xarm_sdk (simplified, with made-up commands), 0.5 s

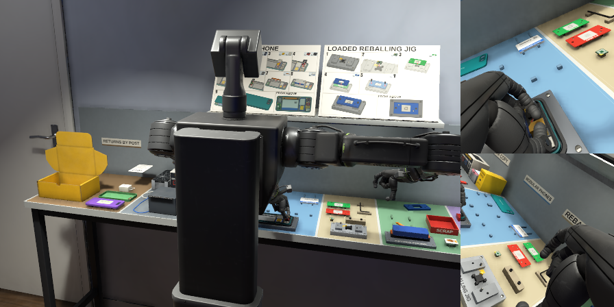R 384 -421 171, 14 30 -94, 81 51 29, 39, tips 13 4 96, 13 75 97, 5 37 62, -8 34 56, -18 33 50. L 413 -111 36, 0 -37 -93, -100 0 0, 1, tips 14 -29 91, 16 -48 92, 5 -38 53, -9 -36 47, -18 -35 43. Base. Camera -1007 -287 667, 93 26 -26, 27 -96 0
right.set_servo_cartesian([384.3, -420.8, 171.1, 163.0, -10.0, 125.1])
right.set_gripper_position(411)
right.move_thumb(12.7, 4.1, 96.3)
right.move_index(12.6, 74.8, 97.3)
right.move_middle(5.4, 36.5, 61.9)
right.move_ring(-8.2, 33.7, 55.5)
right.move_little(-17.7, 33.2, 50.2)
left.set_servo_cartesian([412.7, -110.8, 35.9, -179.8, -21.7, -90.2])
left.set_gripper_position(7)
left.move_thumb(14.0, -29.5, 90.6)
left.move_index(15.5, -47.8, 92.4)
left.move_middle(5.3, -37.6, 52.7)
left.move_ring(-8.7, -35.8, 47.0)
left.move_little(-18.2, -34.8, 43.0)
base.move(0.0, 0.0, 0.0)

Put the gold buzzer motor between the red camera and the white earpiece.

right.set_servo_cartesian([384.2, -420.8, 171.2, 162.9, -10.0, 125.1])
right.set_gripper_position(413)
right.move_thumb(12.8, 3.6, 96.4)
right.move_index(12.5, 75.5, 97.1)
right.move_middle(5.5, 36.5, 62.0)
right.move_ring(-8.3, 33.7, 54.8)
right.move_little(-17.6, 33.2, 50.3)
left.set_servo_cartesian([411.3, -110.6, 26.9, -179.9, -22.2, -89.7])
left.set_gripper_position(6)
left.move_thumb(15.1, -36.2, 87.6)
left.move_index(16.5, -41.7, 89.5)
left.move_middle(5.3, -37.7, 52.7)
left.move_ring(-9.0, -35.1, 47.5)
left.move_little(-17.8, -34.8, 43.0)
base.move(0.0, 0.2, 0.0)
